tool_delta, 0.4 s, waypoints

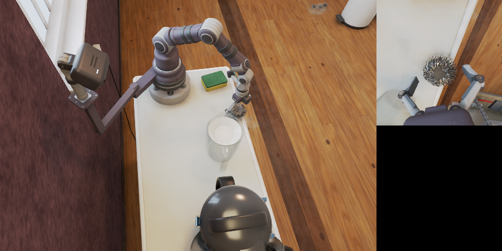R 187 859 591, 0 100 -1, 78 0 62, 92. Camera 884, 0 85 52, 100 0 0

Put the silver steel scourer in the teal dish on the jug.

R500500501500500500461
